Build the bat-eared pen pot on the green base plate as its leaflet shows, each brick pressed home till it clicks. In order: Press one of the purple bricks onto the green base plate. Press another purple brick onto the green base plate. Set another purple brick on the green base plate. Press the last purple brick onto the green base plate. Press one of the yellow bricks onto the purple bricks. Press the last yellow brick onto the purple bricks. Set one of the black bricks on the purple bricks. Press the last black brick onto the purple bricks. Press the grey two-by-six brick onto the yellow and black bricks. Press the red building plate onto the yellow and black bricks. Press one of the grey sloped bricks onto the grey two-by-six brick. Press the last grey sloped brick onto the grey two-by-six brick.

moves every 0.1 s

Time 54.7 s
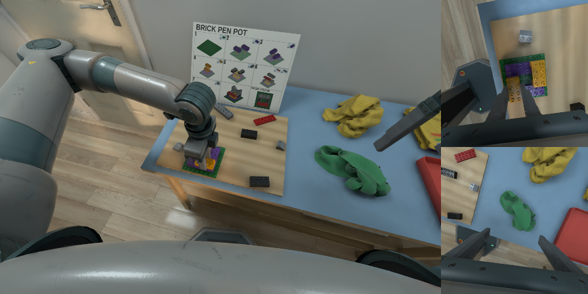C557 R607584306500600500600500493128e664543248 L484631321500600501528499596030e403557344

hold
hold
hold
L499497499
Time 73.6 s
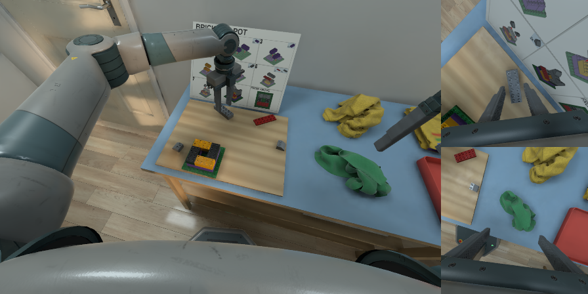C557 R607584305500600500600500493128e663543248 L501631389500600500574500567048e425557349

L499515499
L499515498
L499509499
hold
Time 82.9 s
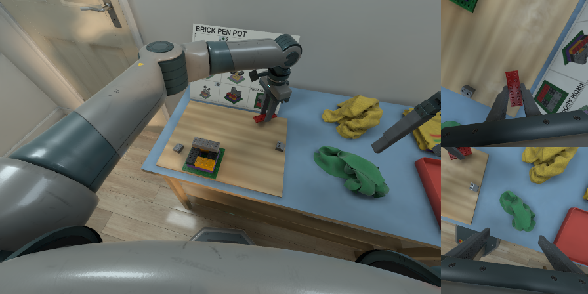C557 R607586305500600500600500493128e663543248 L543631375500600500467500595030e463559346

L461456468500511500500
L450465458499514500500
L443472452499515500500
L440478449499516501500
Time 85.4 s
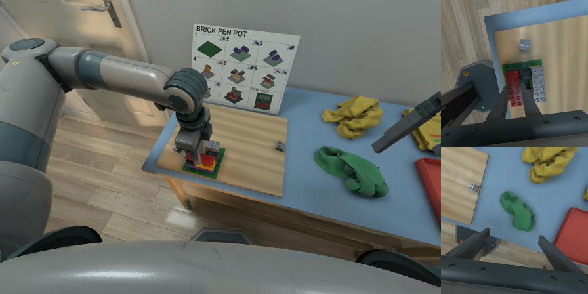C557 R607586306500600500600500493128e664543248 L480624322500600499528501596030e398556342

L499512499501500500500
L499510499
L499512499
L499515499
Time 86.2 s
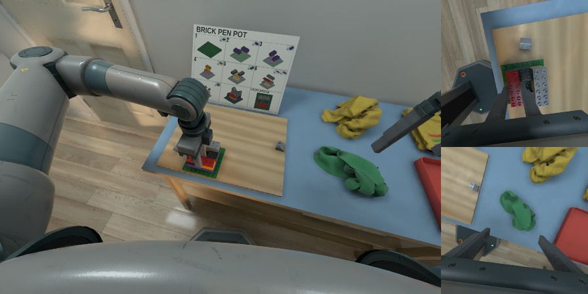C556 R607586306500600500600500493128e664543249 L480629323500600501528499596031e398560342

L499509499
L499502499
L499500499
hold
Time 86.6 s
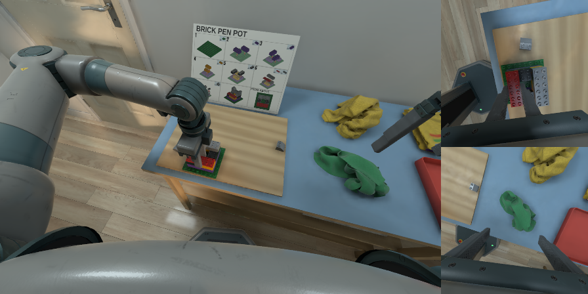C557 R607586306500600500600500493128e664543248 L480629322500600501528499596031e398560342

hold
hold
hold
hold
L499500499499500500517
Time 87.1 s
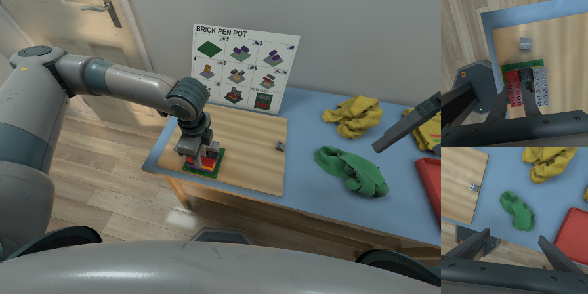C557 R607586306500600500600500493128e664543248 L480629322500600501528499596031e398560342

hold
hold
hold
L499494499
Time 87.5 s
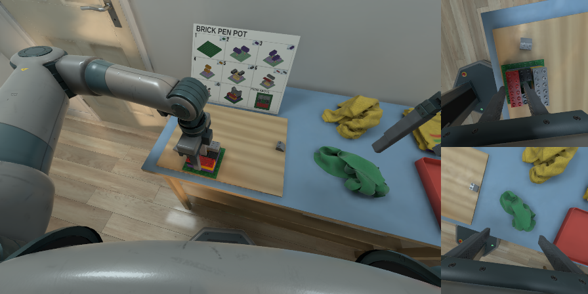C557 R607586306500600500600500493128e664543248 L480629322500600500528500596048e398560342

L499486499
L496478502
L492473505500502500500
L482475513500505500500
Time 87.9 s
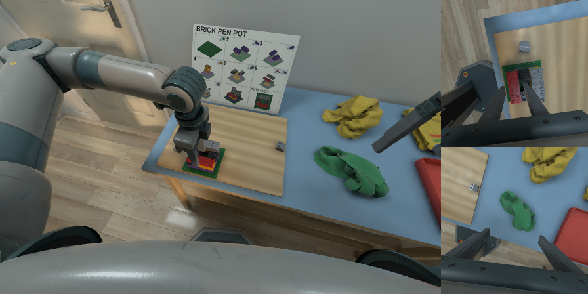C557 R607586306500600500600500493128e664543248 L479623323500600500529500596048e397556342

L470482523500509500500
L459495532500511500500
L452507538500513500500
L453519537500512500500
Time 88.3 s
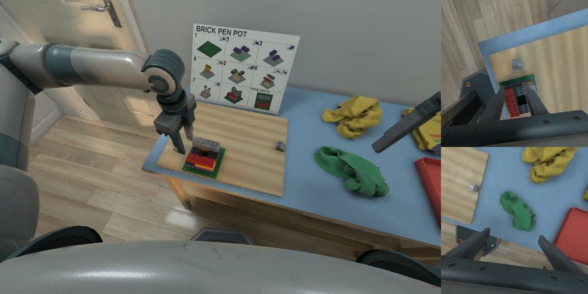C557 R607586306500600500600500493128e664543248 L467621334500600500541500591048e384553335

L460528531501511500500
L470531522501508500500
L481528514501505500500e484512488
L489520507
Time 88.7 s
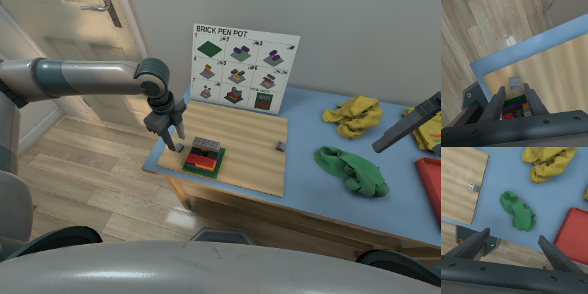C557 R608586306500600500600500493128e664543247 L457631341500600500548500588048e374558328

hold
hold
hold
hold
L500507499500501500500
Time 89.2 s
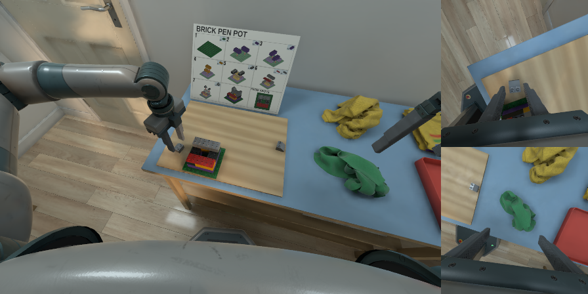C557 R608586306500600500600500493128e664543247 L457632342500600500549500587048e373559328

L500513499500502500500
L500517499
L500516499
L499511499
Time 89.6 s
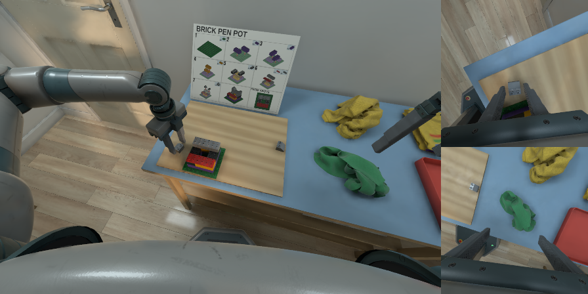C557 R608586306500600500600500493128e664543247 L457637342500600500550500587048e374562327

hold
hold
hold
hold
L500499499500500500460
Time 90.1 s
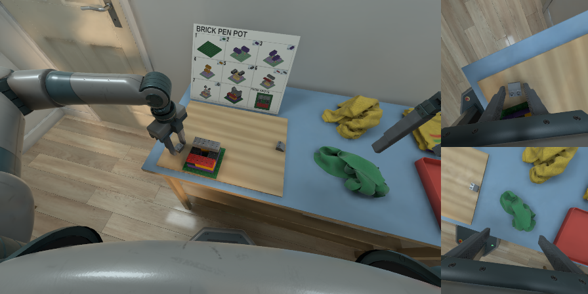C557 R608586306500600500600500493128e664543247 L457639341500600500550500587048e373563327

L500499499500500500460
L500499499500500500460
L499499500500500500490
L499495500500500500490
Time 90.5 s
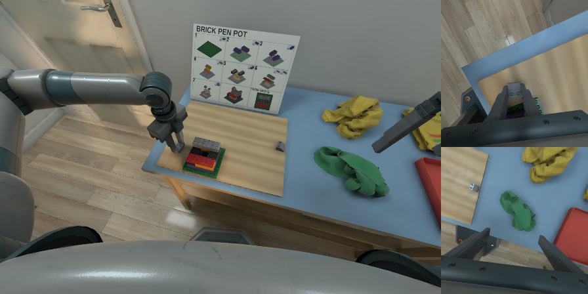C557 R608586306500600500600500493128e664543247 L457639341500600500550500587030e374563327

L499487500500500500490
L503474498
L510459497500498500500
L524452495500495500500
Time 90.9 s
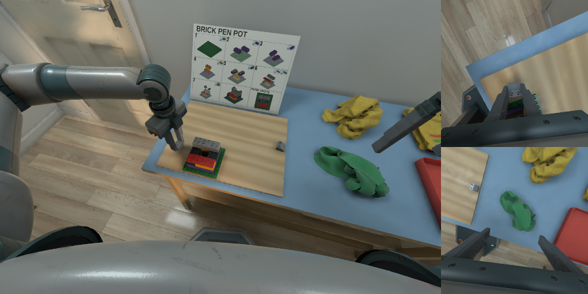C557 R608586306500600500600500493128e664543247 L458632341500600500550500587030e374559328

L539453492500492500500
L553463490500490500500e549477532
L562476488500488500500
L564488488500488500500
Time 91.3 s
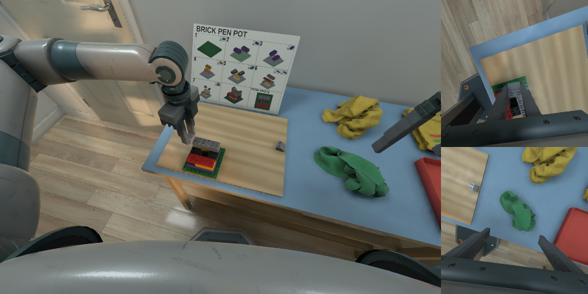C557 R608586306500600500600500493128e664543248 L473619339500600500541500591030e388551338

L559497488500488500500
L548502490500491499500
L534507493500493499500
L520507495
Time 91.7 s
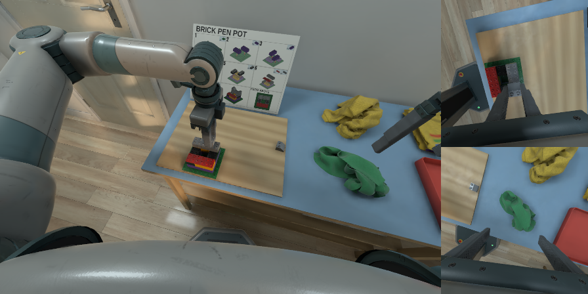C557 R607586306500600500600500493128e663543248 L490619336499600500530500595030e406552345

L509505497
L503502498
hold
hold
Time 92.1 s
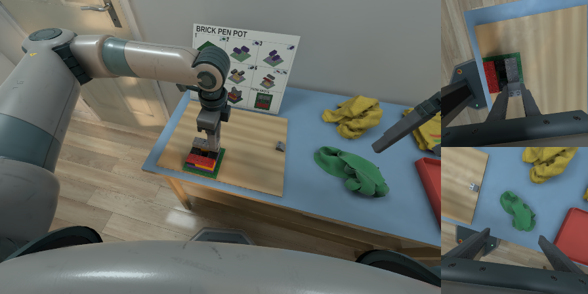C557 R607586306500600500600500493128e664543248 L493621335500600500528500596030e408553346

hold
L499500499
L499501500
L499503500
L499505500
L499508499
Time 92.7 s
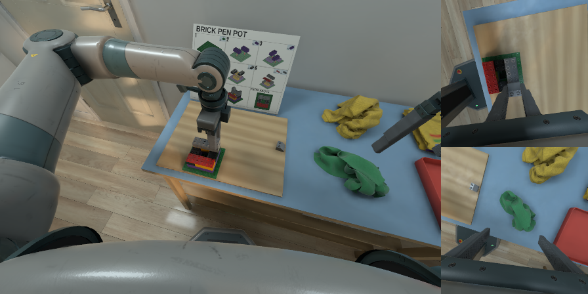C557 R607586306500600500600500493128e664543247 L493622335500600500528500596030e408554346

L499511499
L499511499
L499512499
L499510499
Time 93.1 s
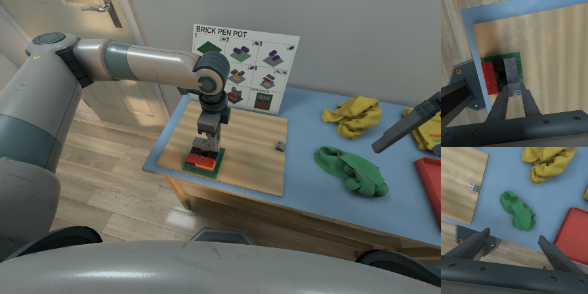C557 R607586306500600500600500493128e664543248 L493623336500600500528500596030e408555346

hold
L499506499
L499502499
L499501499
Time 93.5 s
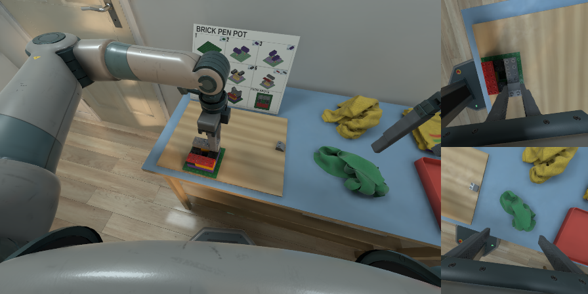C557 R607586306500600500600500493128e664543248 L493623336500600500528500596030e409555346

hold
hold
hold
L499501499500500500518
hold
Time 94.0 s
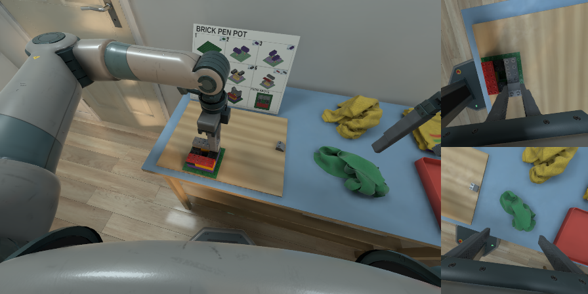C557 R607586306500600500600500493128e664543248 L493623335500600500528500596042e408555346

hold
hold
L499494498
L499485499
